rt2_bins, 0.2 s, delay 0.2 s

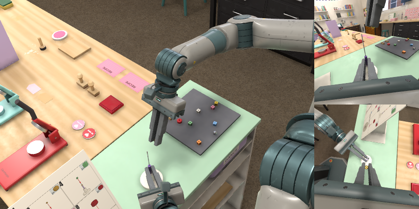R 501 197 991, 0 36 -93, 100 -1 0, 13. L 498 240 867, 81 -48 -34, -51 -86 -1, 9. Base. Camera -4 624 1833, 52 -46 -72, -73 -68 -8

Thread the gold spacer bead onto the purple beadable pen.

0 128 134 127 128 128 128 255 128 128 128 128 128 128 255 128 128 128
